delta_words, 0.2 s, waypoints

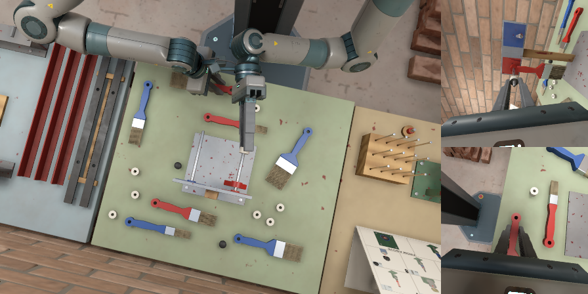R -10 1147 314, 37 93 -7, -19 0 -98, 22. L 59 923 101, -2 5 -100, -25 97 5, 22. Base. Camera 1166, -1 99 11, 100 1 0

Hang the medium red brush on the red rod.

R right 0 tipaway 0 close 22 L left 12 down 1 near 53 tipaway 0 close 22 B500500500
